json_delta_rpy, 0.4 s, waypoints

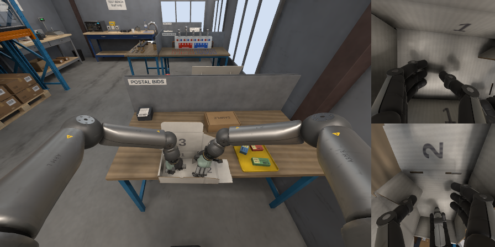R 543 -81 56, 18 28 -94, -98 2 -18, 70, tips 0 -44 145, 23 44 147, 0 44 146, -23 44 146. L 545 43 25, 20 -4 -98, -3 -100 3, 23, tips 0 21 145, 23 -21 146, 0 -20 146, -23 -20 146. Base. Camera 136 -4 748, 75 -2 -66, -3 -100 0

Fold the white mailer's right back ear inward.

{"right": {"position": {"x": 8.1, "y": 4.5, "z": -2.7}, "rotation": {"roll": 0.4, "pitch": -1.9, "yaw": -4.9}, "grip": 0.56, "thumb": {"thumb_x": 0.0, "thumb_y": -0.4, "thumb_z": 0.3}, "index": {"index_x": 0.0, "index_y": 0.0, "index_z": 0.5}, "middle": {"middle_x": 0.0, "middle_y": -0.3, "middle_z": 0.0}, "ring": {"ring_x": 0.0, "ring_y": 0.5, "ring_z": 0.0}}, "left": {"position": {"x": -1.9, "y": 1.7, "z": -12.2}, "rotation": {"roll": -0.8, "pitch": -0.5, "yaw": 0.0}, "thumb": {"thumb_x": 0.0, "thumb_y": 0.4, "thumb_z": 0.1}, "index": {"index_x": 0.0, "index_y": -0.1, "index_z": 0.1}, "middle": {"middle_x": 0.0, "middle_y": -0.4, "middle_z": 0.1}, "ring": {"ring_x": 0.0, "ring_y": -13.7, "ring_z": 5.2}}, "base": {"forward": 0.1, "left": 0.2, "turn_left": 0.0}}
